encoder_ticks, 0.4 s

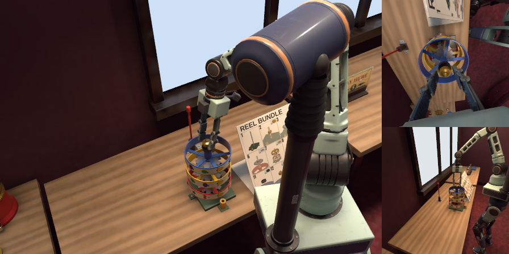R joints 16 22 58 120 -7 46 -74, 326 274 280, -12 20 -97, -88 -47 1, 45. Torso joints 428. Base. Camera -551 376 1166, 73 -4 -68, -13 -99 -7
2231,2298,2706,3411,1968,2574,1208,45,428,0,0,2048

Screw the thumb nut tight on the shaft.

2062,2276,2629,3386,1828,2630,1371,45,428,0,0,2048
